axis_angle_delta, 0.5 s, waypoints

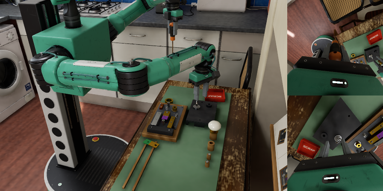R 643 19 854, 0 0 -100, -59 -81 0, 40. L 422 367 1022, 1 -1 -100, 81 -59 1, 31. Base. Camera 786 -1012 1469, -32 80 -51, 94 35 -5

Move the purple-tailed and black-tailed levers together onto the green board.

right position: -7.5 -4.9 0.0; rotation: -0.01 0.01 -1.00 30.8; gripper: 3.3
left position: 0.0 0.0 0.1; gripper: 0.0
base: 0.0 0.0 0.0
